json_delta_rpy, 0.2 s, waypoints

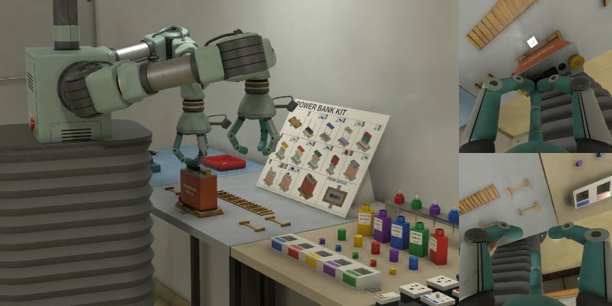R 451 -195 200, 0 0 -100, -63 -77 0, 45, tips 0 -31 133, 27 15 132, -26 15 133. L 366 60 125, 0 0 -100, 15 -99 0, 5, tips 0 11 132, 9 -5 132, -9 -5 132. Base. Camera -219 -1910 577, 32 92 -20, 94 -33 -1

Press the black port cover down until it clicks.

{"right": {"position": {"x": -0.1, "y": 0.0, "z": 0.0}, "grip": 0.31, "thumb": {"thumb_x": 0.0, "thumb_y": -0.1, "thumb_z": 0.5}, "index": {"index_x": 0.0, "index_y": 0.1, "index_z": -0.1}, "middle": {"middle_x": 0.7, "middle_y": 0.5, "middle_z": -0.4}}, "left": {"position": {"x": 0.2, "y": -0.2, "z": -1.1}, "thumb": {"thumb_x": 0.0, "thumb_y": -0.6, "thumb_z": 0.5}, "index": {"index_x": 0.8, "index_y": -0.3, "index_z": 0.7}, "middle": {"middle_x": -0.3, "middle_y": -0.1, "middle_z": -0.2}}}
